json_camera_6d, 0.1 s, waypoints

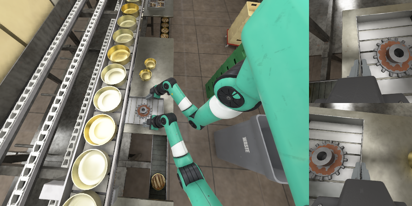R -52 -39 757, -56 26 79, 7 -93 36, 3. L -66 144 686, -55 26 79, 8 -93 36, 8. Base. Camera 1663, 0 -36 -93
{"right": {"position": [-0.052, -0.039, 0.757], "rotation": [-0.826, -0.256, -0.502, 0.070, -0.930, 0.360], "gripper": 0.003}, "left": {"position": [-0.066, 0.144, 0.686], "rotation": [-0.829, -0.260, -0.495, 0.076, -0.930, 0.360], "gripper": 0.008}, "base": [0.000, 0.000, 0.000]}

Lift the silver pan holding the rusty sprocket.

{"right": {"position": [-0.053, -0.040, 0.757], "rotation": [-0.825, -0.262, -0.500, 0.077, -0.930, 0.361], "gripper": 0.000}, "left": {"position": [-0.066, 0.144, 0.686], "rotation": [-0.825, -0.261, -0.501, 0.069, -0.927, 0.369], "gripper": 0.000}, "base": [0.000, 0.000, 0.000]}
